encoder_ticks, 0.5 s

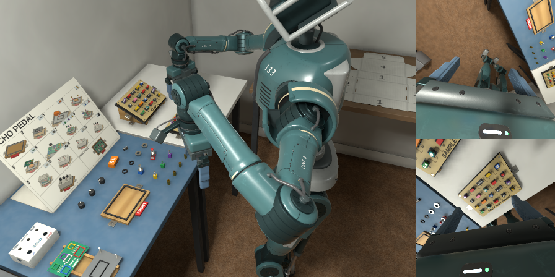R joints 47 51 -42 104 -113 106 82, 450 -297 1003, 1 0 -100, -69 -73 0, 110. L joints 126 83 -94 128 -66 112 -105, 292 337 1206, 0 0 -100, 43 -90 0, 110. Torso joints 487. Base. Camera 166 948 1817, 12 -75 -65, -99 -12 -4
2584,2630,1568,3232,761,3257,2979,110,3478,2990,982,3501,1294,3320,852,110,487,0,0,2048

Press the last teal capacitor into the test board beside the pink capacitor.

done
